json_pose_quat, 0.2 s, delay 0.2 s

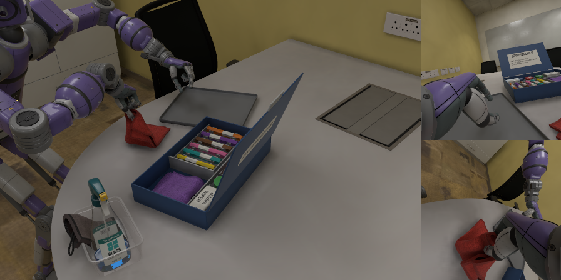R 454 81 100, 39 -3 -92, -26 95 -14, 0, tips 17 39 124, 16 56 124, 7 45 63, -11 43 56. L 547 324 103, 40 -49 -77, -89 0 -46, 17, tips 15 -24 124, 15 -70 125, 6 -43 74, -10 -40 66. Base. Camera 1138 -1020 847, -29 78 -56, 95 32 -4
{"right": {"position": [0.454, 0.081, 0.100], "rotation": [0.196, -0.146, 0.969, -0.044], "gripper": 0.000, "thumb": [0.017, 0.039, 0.124], "index": [0.016, 0.056, 0.124], "middle": [0.007, 0.045, 0.063], "ring": [-0.011, 0.043, 0.056]}, "left": {"position": [0.547, 0.324, 0.103], "rotation": [0.012, 0.622, -0.706, 0.338], "gripper": 0.017, "thumb": [0.015, -0.024, 0.124], "index": [0.015, -0.070, 0.125], "middle": [0.006, -0.043, 0.074], "ring": [-0.010, -0.040, 0.066]}, "base": [0.000, 0.000, 0.000]}

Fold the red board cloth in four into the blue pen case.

{"right": {"position": [0.456, 0.102, 0.093], "rotation": [0.207, -0.200, 0.954, -0.078], "thumb": [0.017, 0.054, 0.118], "index": [0.019, 0.041, 0.119], "ring": [-0.011, 0.043, 0.055]}, "left": {"position": [0.547, 0.324, 0.104], "gripper": 0.018, "thumb": [0.015, -0.025, 0.124], "ring": [-0.010, -0.041, 0.066]}}
